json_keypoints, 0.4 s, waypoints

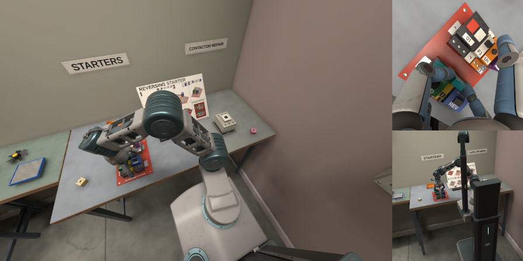R 444 328 84, 29 -5 -95, -2 -100 4, 25, tips 0 -20 156, 99 0 155, 0 23 157, -97 0 156. Base. Camera 10 133 697, 58 -25 -78, -40 -92 0
{"arm": {"points": [408.8, 333.9, 198.5, 444.4, 350.6, 82.9, 443.6, 306.0, 84.9], "thumb": [0.0, -20.4, 156.0], "index": [99.4, 0.0, 155.5], "middle": [0.0, 23.2, 156.9], "ring": [-97.2, 0.0, 156.1]}, "base": [0.0, 0.0, 0.000]}

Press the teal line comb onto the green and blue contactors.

{"arm": {"points": [409.3, 333.8, 207.8, 444.9, 352.7, 92.1, 443.9, 303.4, 94.3], "thumb": [0.0, -23.7, 156.6], "index": [111.8, 0.0, 147.0], "middle": [0.0, 25.4, 156.6], "ring": [-110.5, 0.0, 147.2]}, "base": [0.1, 0.0, 0.000]}
